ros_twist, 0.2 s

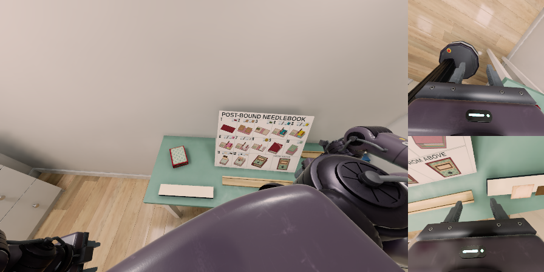R 104 -548 894, 0 0 -100, -64 -77 0, 66. L 251 281 918, 0 0 -100, 98 -19 0, 50. Base. Head -29 52. Camera 117 -37 1483, 54 -30 -78, -48 -88 0

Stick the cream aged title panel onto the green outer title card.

right_twist: {linear: {x: -0.103, y: -0.160, z: 0.016}, angular: {x: 0.00, y: 0.01, z: 0.35}}
right_gripper: {position: 0.066}
left_twist: {linear: {x: 0.000, y: 0.000, z: 0.000}, angular: {x: 0.00, y: 0.00, z: 0.00}}
left_gripper: {position: 0.050}
cmd_vel: {linear: {x: 0.000, y: 0.000}, angular: {z: 0.00}}
head: {pan: 0.00, tilt: 0.00}
